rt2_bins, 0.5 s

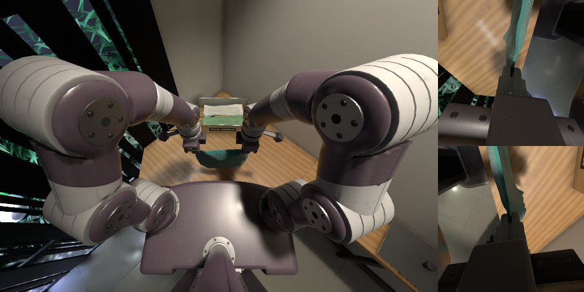R 283 -103 1087, 1 0 -100, 100 -1 1, 4. L 282 92 1088, 1 0 -100, -100 1 -1, 4. Base. Head 0 63. Camera 5 0 1665, 45 0 -89, 0 -100 0

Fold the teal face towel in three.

0 122 125 97 128 128 128 250 122 125 101 127 128 126 255 128 128 128 128 128
